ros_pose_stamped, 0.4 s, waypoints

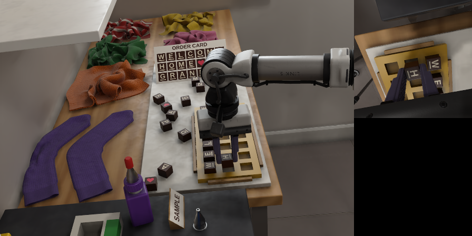R 621 372 58, 0 0 -100, 97 24 0, 25. Camera 485 1137 671, 25 -81 -54, -97 -22 -12
pose: {position: {x: 0.6207, y: 0.3718, z: 0.0578}, orientation: {x: -0.615, y: -0.789, z: 0.000, w: 0.002}}
gripper: {position: 0.0254}

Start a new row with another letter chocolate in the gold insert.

pose: {position: {x: 0.6194, y: 0.3723, z: 0.0518}, orientation: {x: -0.626, y: -0.780, z: -0.002, w: 0.001}}
gripper: {position: 0.0233}
